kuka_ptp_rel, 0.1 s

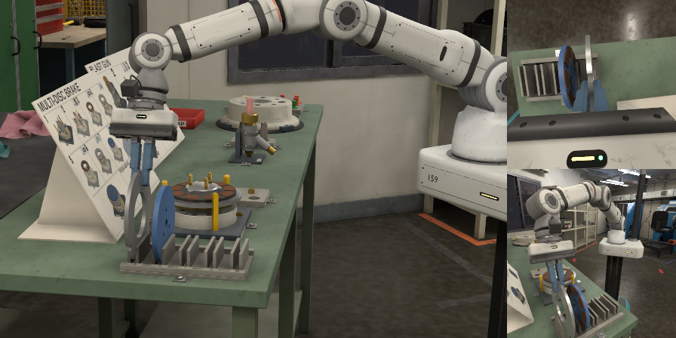R joints 13 63 43 21 65 111, 838 -98 148, 24 28 -93, 75 -66 0, 7. Torso joints 585. Base. Camera 1468 1197 545, -54 -80 -25, -83 55 2

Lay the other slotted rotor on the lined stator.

PTP_REL {A1 0.54, A2 -1.37, A3 0.17, A4 -0.12, A5 1.34, A6 -0.04}
GRIP(0.0)
